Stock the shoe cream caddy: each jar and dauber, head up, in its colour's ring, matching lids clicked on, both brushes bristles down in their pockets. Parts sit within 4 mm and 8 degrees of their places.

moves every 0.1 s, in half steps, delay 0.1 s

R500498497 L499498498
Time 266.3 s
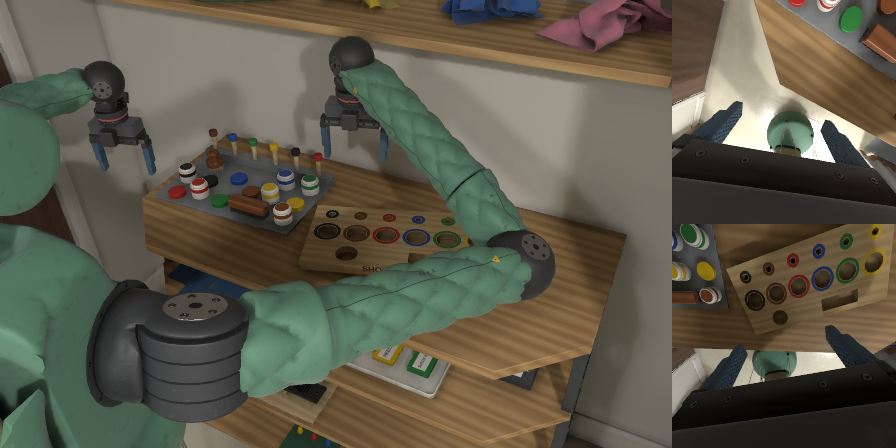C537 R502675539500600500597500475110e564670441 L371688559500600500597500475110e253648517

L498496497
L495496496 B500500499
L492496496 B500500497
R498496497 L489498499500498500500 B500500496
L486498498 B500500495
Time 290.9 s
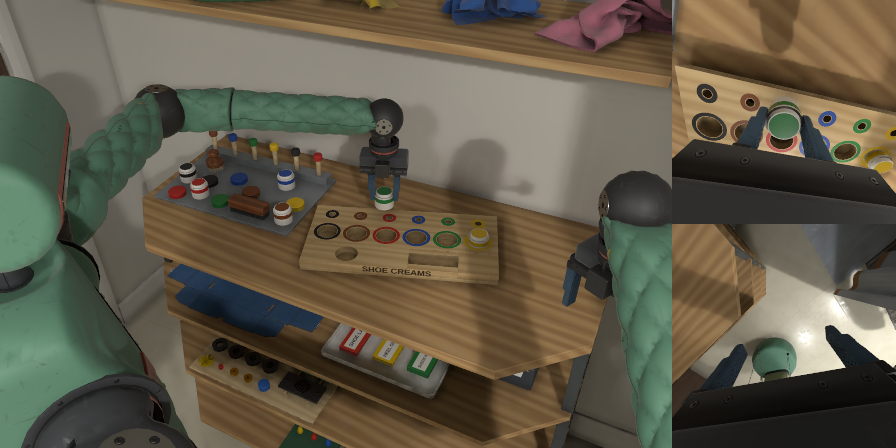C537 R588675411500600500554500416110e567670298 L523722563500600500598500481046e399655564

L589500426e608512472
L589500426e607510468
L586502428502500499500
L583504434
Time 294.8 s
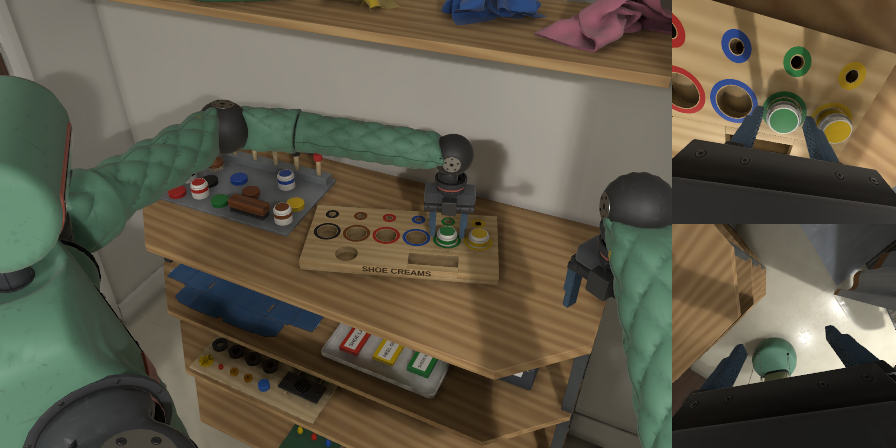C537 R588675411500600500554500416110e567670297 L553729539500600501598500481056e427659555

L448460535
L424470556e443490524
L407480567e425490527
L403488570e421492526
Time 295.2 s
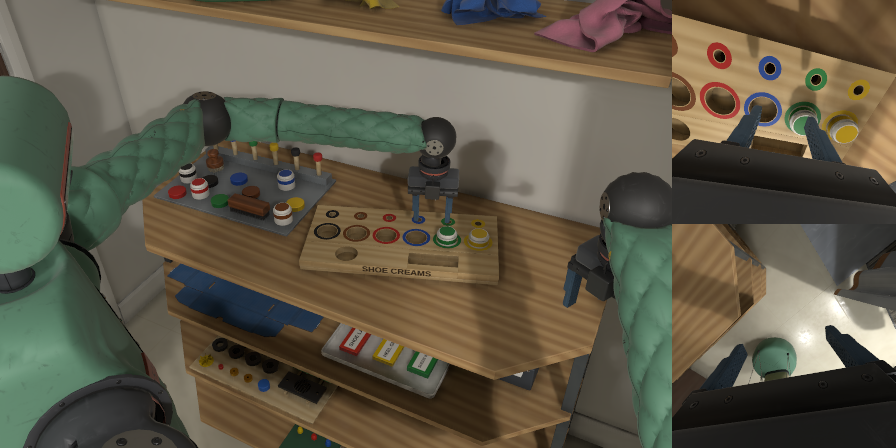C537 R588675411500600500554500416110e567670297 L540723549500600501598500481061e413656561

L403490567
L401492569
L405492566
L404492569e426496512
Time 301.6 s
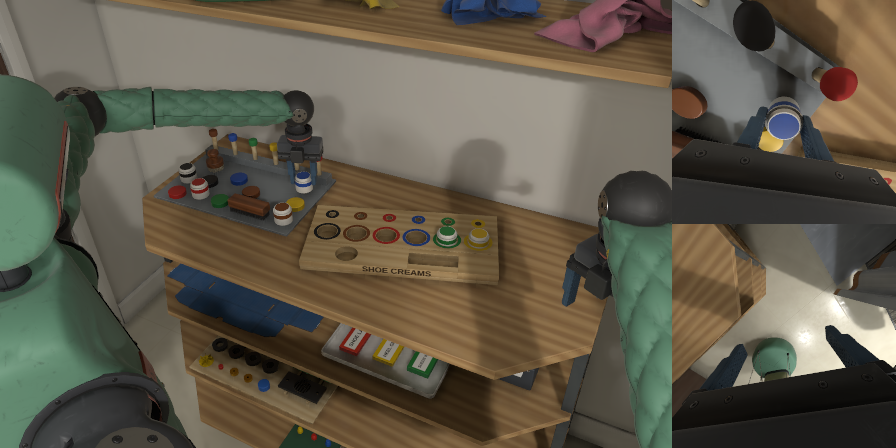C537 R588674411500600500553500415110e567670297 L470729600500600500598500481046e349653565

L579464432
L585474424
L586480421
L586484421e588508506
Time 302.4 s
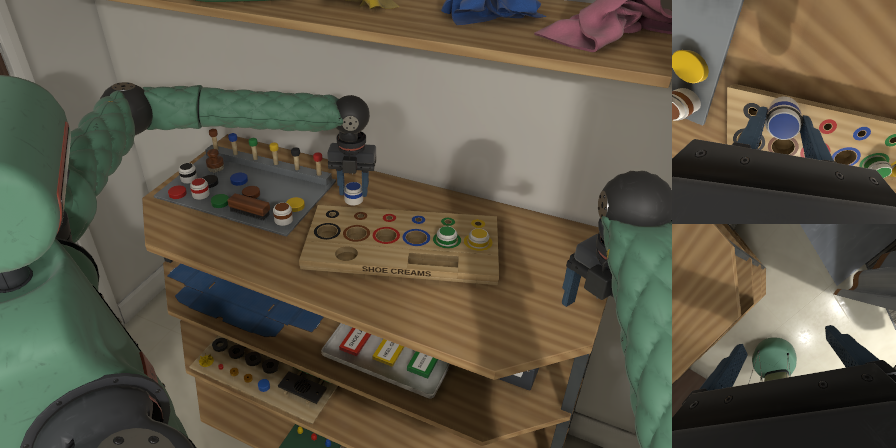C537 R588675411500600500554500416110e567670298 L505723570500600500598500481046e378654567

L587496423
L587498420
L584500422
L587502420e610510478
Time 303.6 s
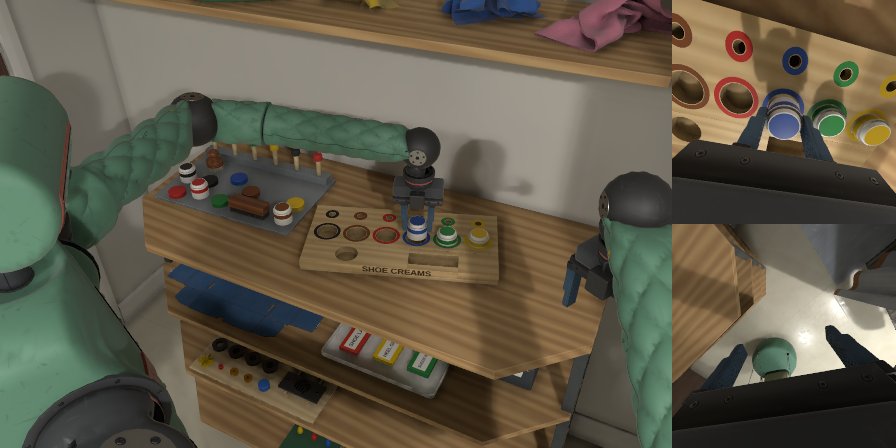C537 R588674411500600500553500416110e567670297 L536728543500600500598500481046e411658561

hold
hold
L496498501
hold
hold
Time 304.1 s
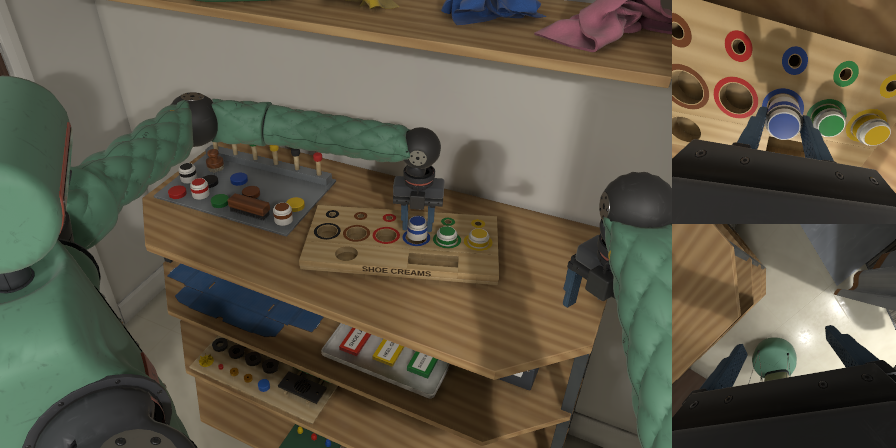C537 R588675411500600500553500416110e567670297 L536728543500600500598500481046e411658561

hold
hold
L499498498
L499502498
L499506498
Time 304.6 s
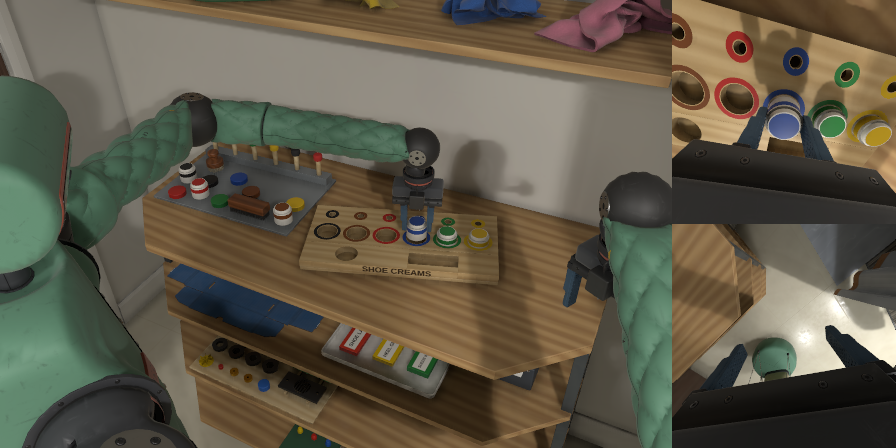C537 R588675411500600500553500416110e567670297 L536729543500600500598500481046e411659561

L499508498
L499508498
L497508500
L497508500
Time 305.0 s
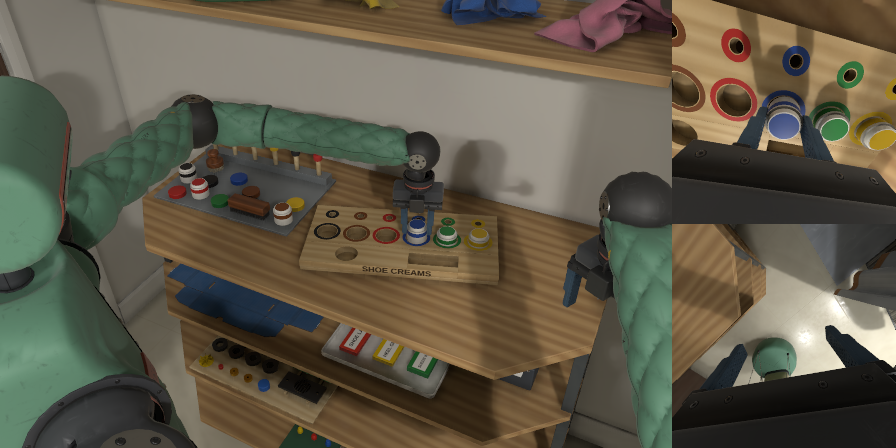C537 R588675411500600500554500416110e567670297 L536731543500600500598500481046e411660561

L497508500
L499508498
L499508498
L497506500500500500510
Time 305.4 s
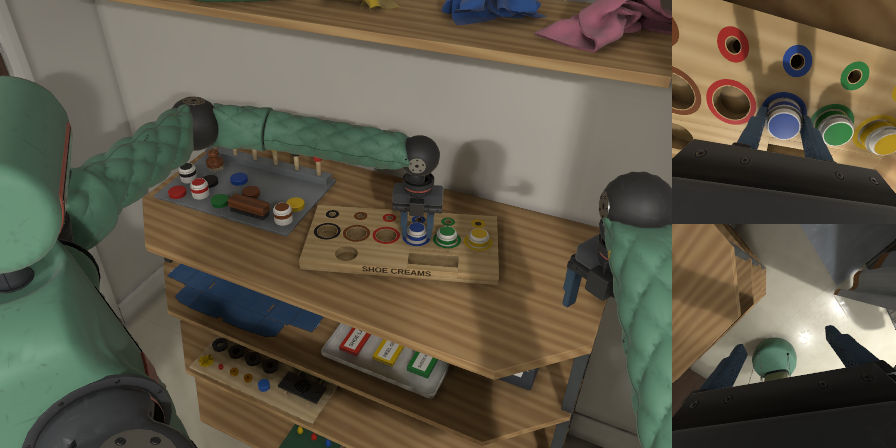C537 R588675411500600500554500416110e567670297 L536733542500600500598500481046e411661561

L497502500
hold
hold
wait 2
L498490501
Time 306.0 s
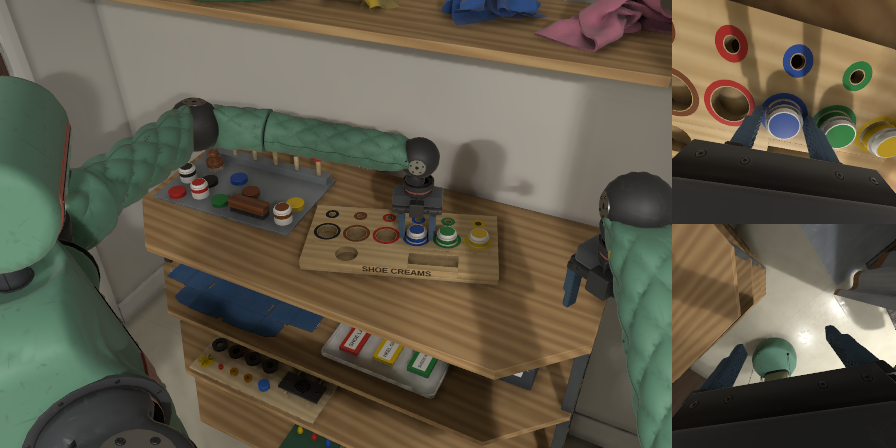C537 R588675411500600500553500416110e567670297 L536734543500600500598500481056e411661561

L498482501
L499470498
L494464499500500500505e512486499
L473460511
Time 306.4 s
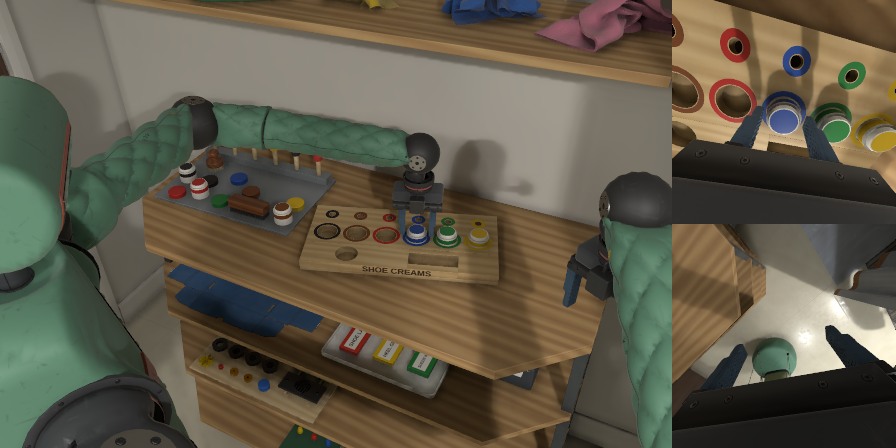C537 R588675411500600500554500416110e567670297 L536729543500600500598500481061e411659561

L446460522
L417470534
L402482543
L393490548e408496515
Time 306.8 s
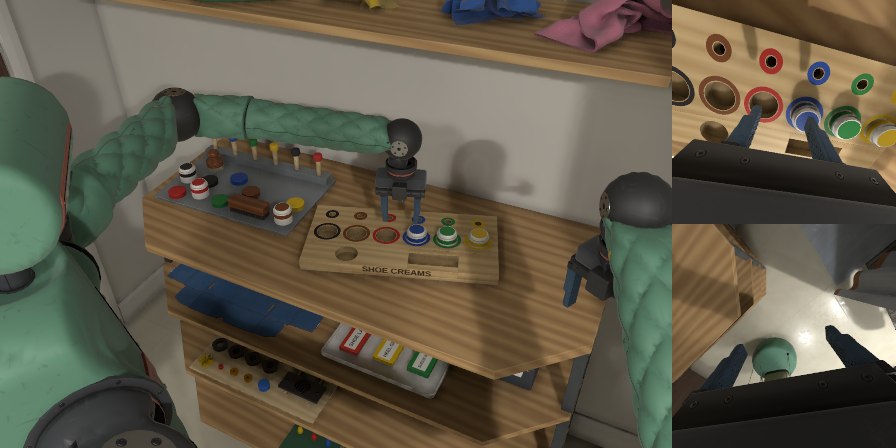C537 R588675411500600500554500416110e567670298 L521724549500600501598500481061e395656565

L394492546e410494511
L394492546e408492508
L396492545e412492504
L395492544
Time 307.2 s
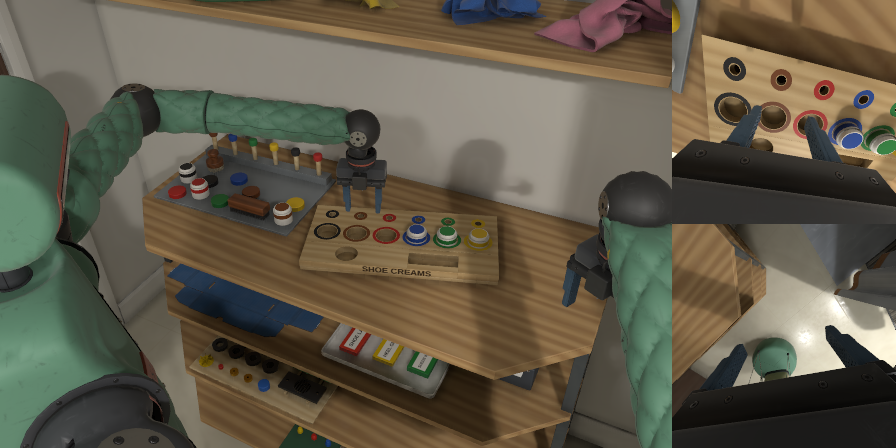C537 R588675411500600500553500415110e567670297 L500723559500600500598500481061e374653567

L393492545
L393492545
L391494546
L395494544
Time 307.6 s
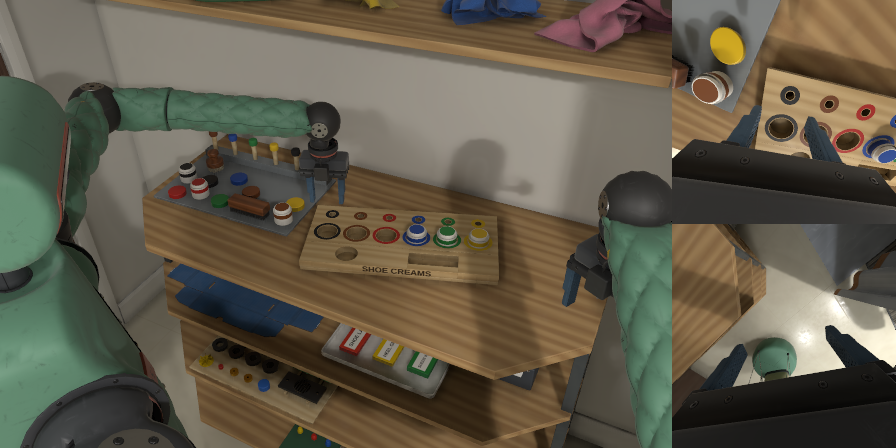C537 R588674411500600500553500416110e567670298 L478722569500600500598500481061e352652566

L396494545
L399494543e424484483
L395498544
L395496544
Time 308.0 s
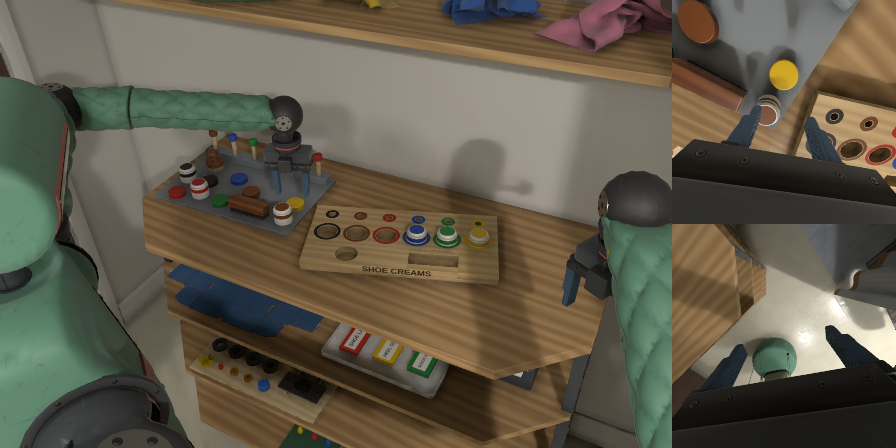C537 R588675411500600500553500416110e567671298 L457722578500600500598500481061e332649561

L393498545
L395498544
L393500545
L393500545
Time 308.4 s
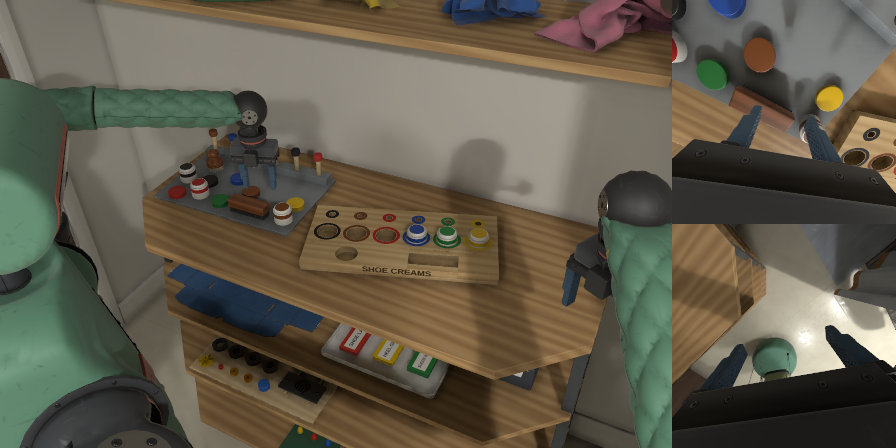C537 R588674411500600500554500416110e567671298 L435722588500600500598500481061e314646554

L397500544
L397502544
L393502545
L397502544
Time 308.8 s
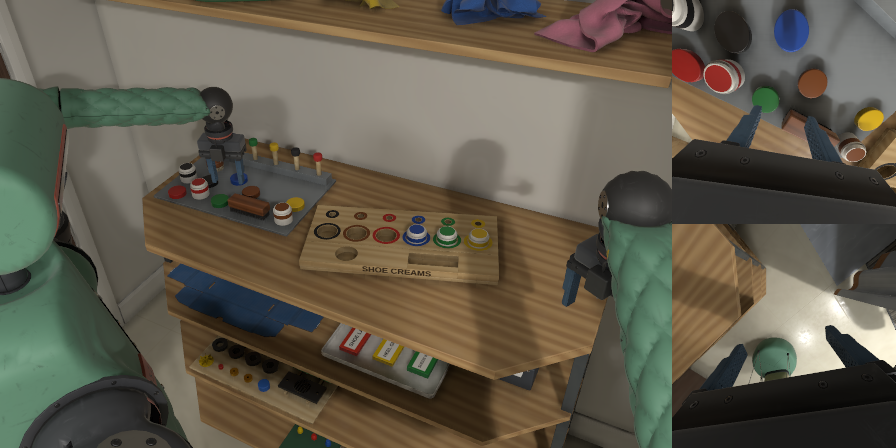C537 R588674411500600500553500416110e567671298 L414723598500600500598500481061e300644546

L401502541
L417508534
L443512521
L472510509
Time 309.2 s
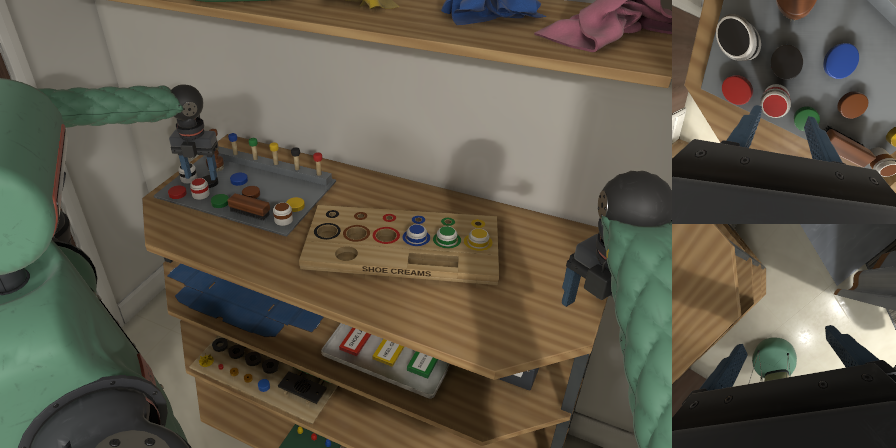C537 R588674411500600500553500415110e567671298 L397725605500600500598500481061e291641540

hold
hold
L500496497
hold
hold
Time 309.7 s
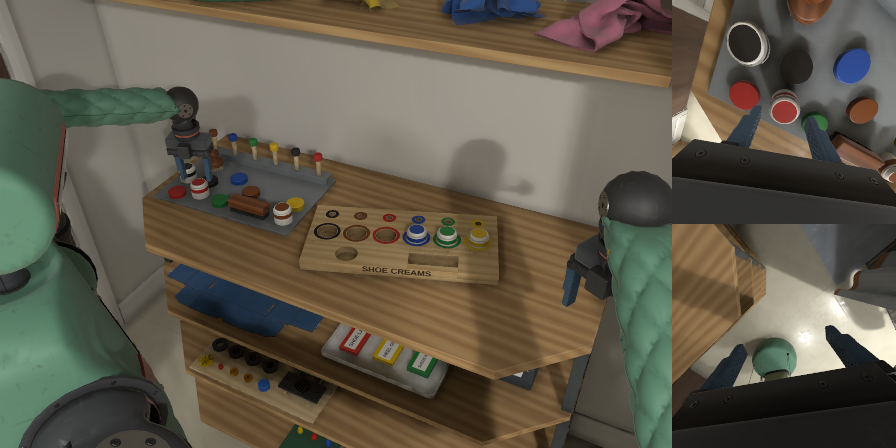C537 R588674411500600500554500416110e567671298 L396726606500600500598500481061e291641540

L500496497
L502494496
hold
hold
hold
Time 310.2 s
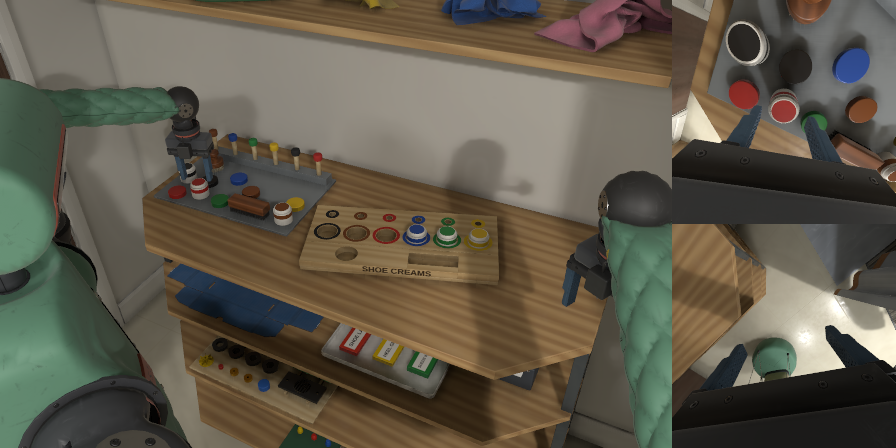C537 R588675411500600500553500416110e567671298 L396726605500600500598500481061e291641540

L497508500
L497520502
L498530501
L502532499
L500528497
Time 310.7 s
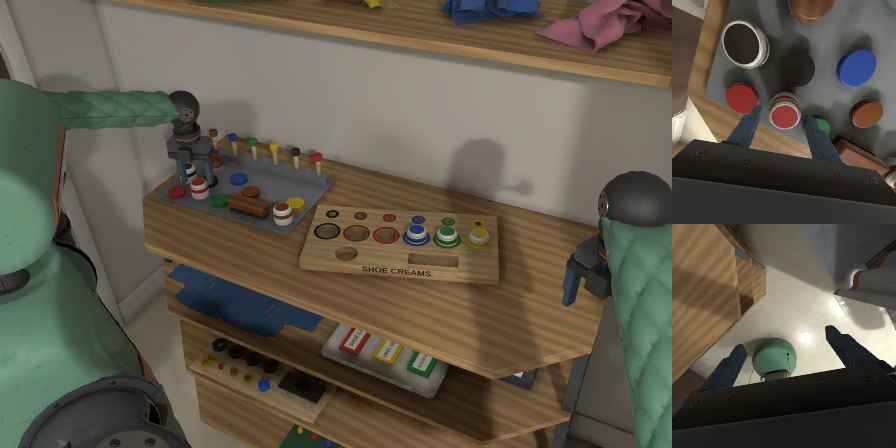C537 R588674411500600500553500416110e567671298 L396731606500600500598500481061e292641541

L500518497
L498506497
hold
hold
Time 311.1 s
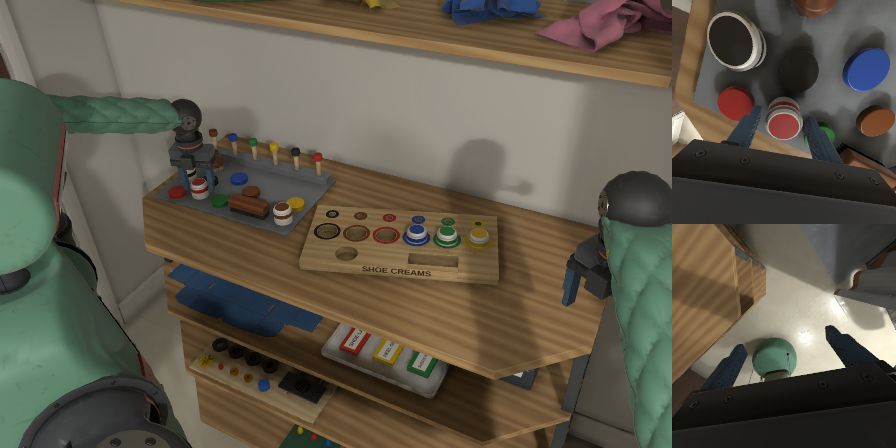C537 R588674411500600500554500416110e567671298 L396735606500600500598500481061e293641541

L500496497500500500479
hold
hold
hold
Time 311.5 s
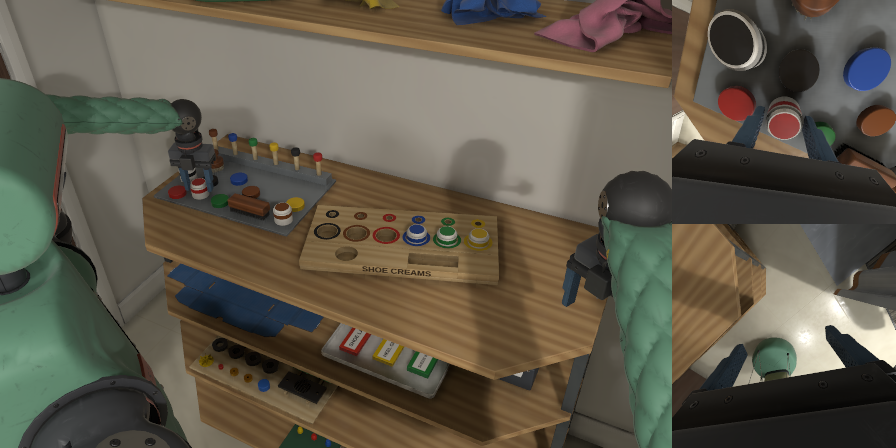C537 R588675411500600500553500416110e567671298 L396735606500600500598500481046e293641542

hold
L499496498500500500493
L499496498500500500504
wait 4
L500488497
L502476496
L517456489
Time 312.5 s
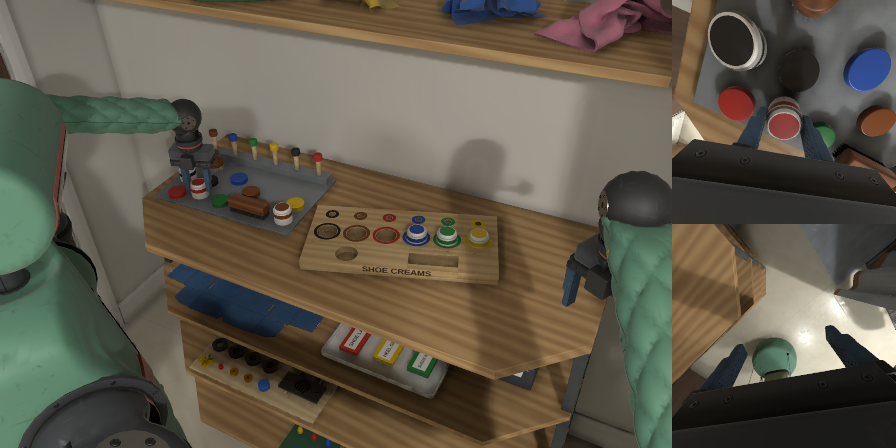C537 R588675411500600500553500416110e567671298 L396734606500600500598500481046e293641541

L537442479
L564440465
L587450456
L599462451
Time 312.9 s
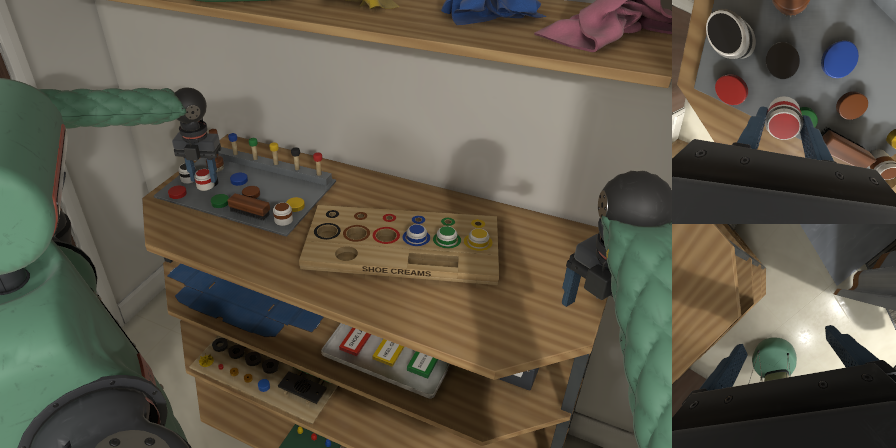C537 R588674411500600500553500415110e567671298 L406724601500600500598500481046e297642544

L600470450
L599478449
L599484449e574516544
L605488446e584514546
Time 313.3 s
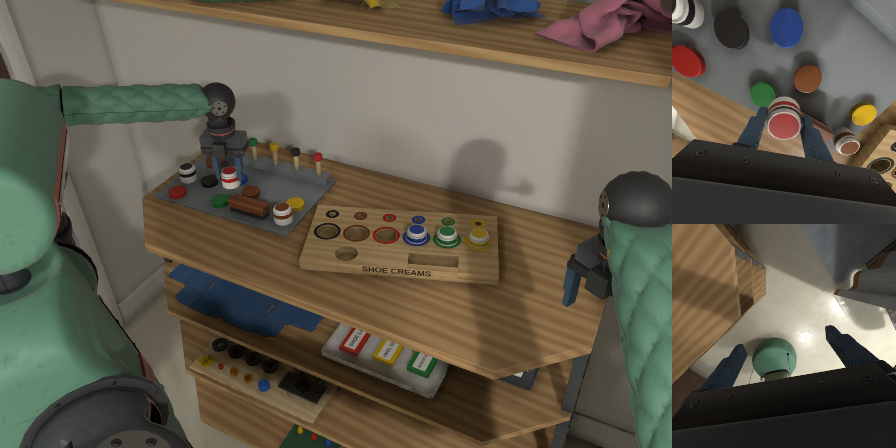C537 R588675411500600500554500416110e567671298 L426719592500600500598500481046e309645552

L605488446e591510546
L604490448
L602492449
L602496446
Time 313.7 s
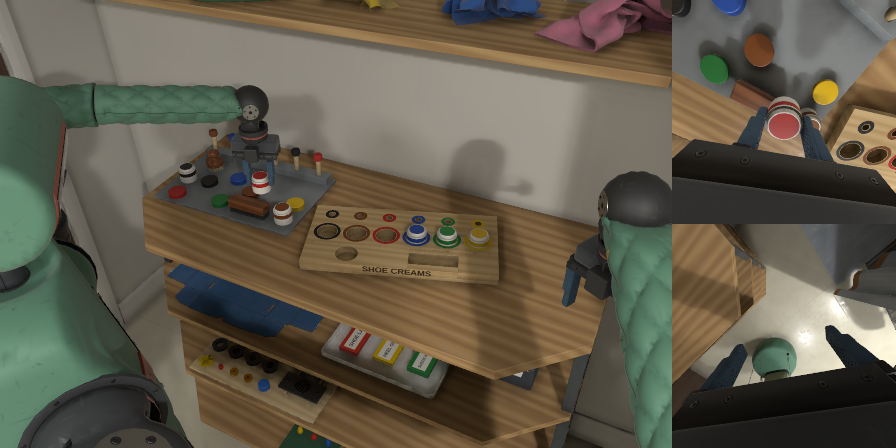C537 R588675411500600500554500416110e567670298 L447717581500600500598500481046e326647559

L602496446
L604498448
L602500449500500497500e608512525
L599504449
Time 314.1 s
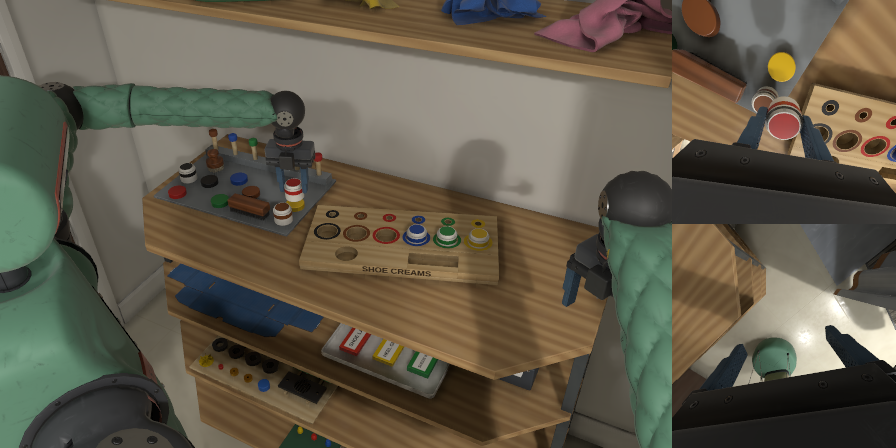C537 R588675411500600500553500416110e567670298 L469718571500600500598500481046e345650564

L602504449
L604506448
L601508447
L601510447e619512504
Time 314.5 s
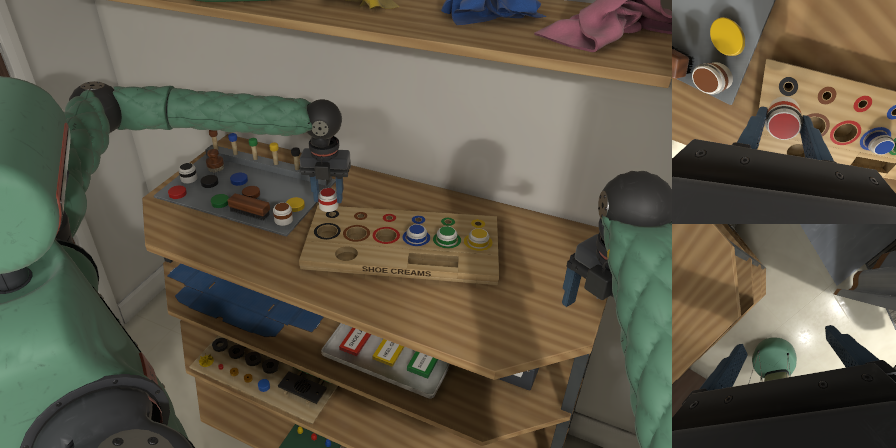C537 R588675411500600500553500416110e567670298 L490720561500600500598500481046e366653567

L602510446
L602508449
L598512450
L570522463
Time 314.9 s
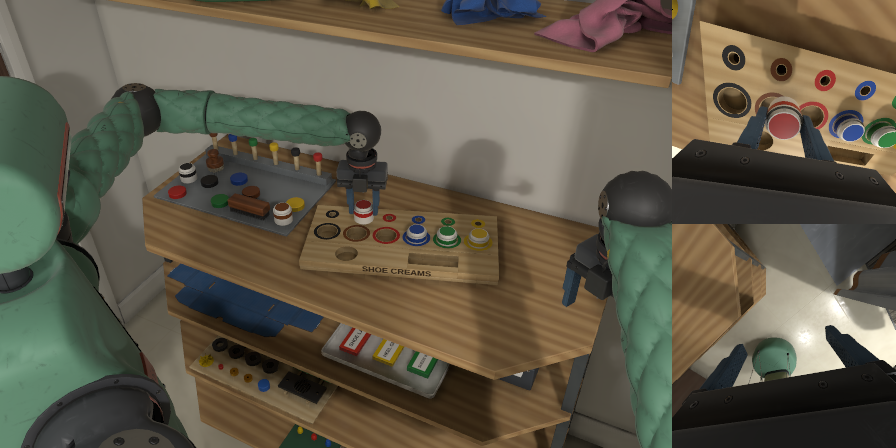C537 R588675411500600500554500416110e567670298 L511723550500600500598500481046e387655566

L542530475
L515522491
hold
hold
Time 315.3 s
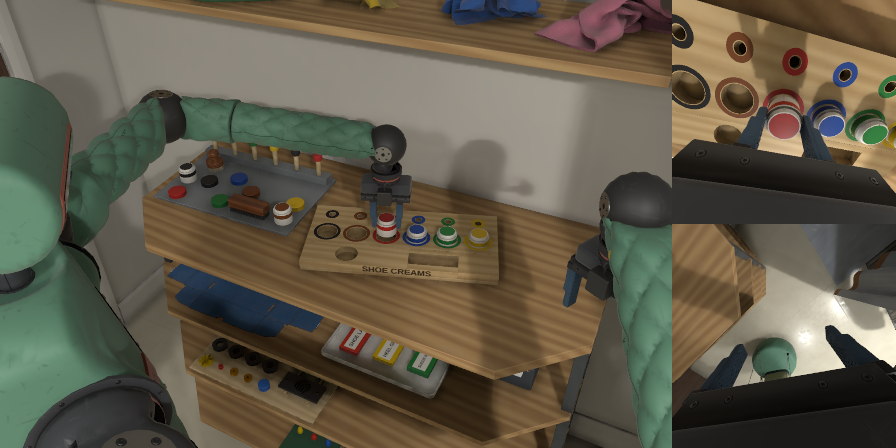C537 R588675411500600500554500416110e567670298 L519728546500600500598500481046e393658565

hold
L499498498
L498502497
L494504495
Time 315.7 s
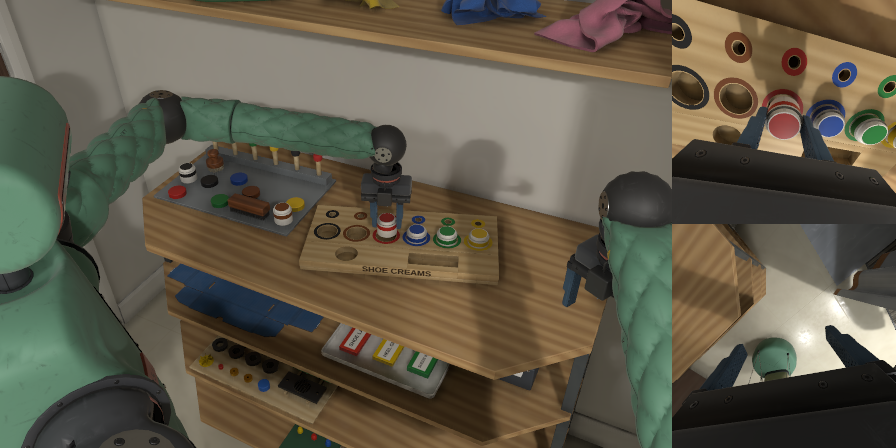C537 R588675411500600500553500415110e567670298 L519728546501600500598499481046e393658565

L494506495
L496508498
L499510498
L499508498
